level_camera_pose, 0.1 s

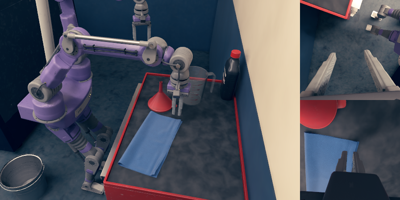R 105 648 722, 0 100 0, 95 0 -30, 12. L -45 560 1176, 0 100 0, -98 0 -22, 62. Camera 712, 0 63 78, 100 1 0
R526662430500600500595500470012 L489640544500600500402500478062

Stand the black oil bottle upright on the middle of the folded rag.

R526662430500600500595500470052
